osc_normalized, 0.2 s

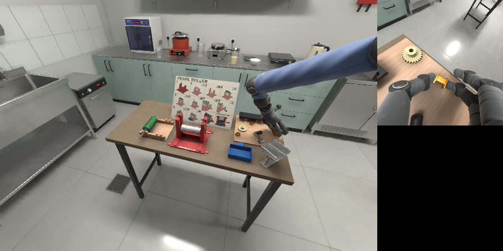R 850 -509 44, 3 -59 -81, -92 -33 20, 30, tips 0 -21 177, 15 40 178, -15 22 175. Base. Head 2 39. Camera 144 -3 649, 77 3 -63, 4 -100 0

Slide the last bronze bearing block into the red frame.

[0.001, 0.071, 0.101, 0.002, 0.002, 0.042, 0.80, 0.000, 0.000, 0.000, 0.000, 0.000, 0.000, 0.000, 0.000, 0.000, 0.000, 0.000, 0.000, 0.000, 0.000]
